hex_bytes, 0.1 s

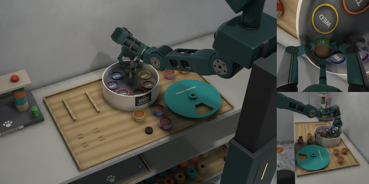R -36 1234 1567, -3 100 6, -78 1 -63, 49, tips 0 -34 152, 28 16 152, -29 16 152. Base. Camera 1333, 0 67 74, 100 0 0

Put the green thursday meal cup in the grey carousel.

800800800800800800C308007C080D85A83381A7A684081A800800800
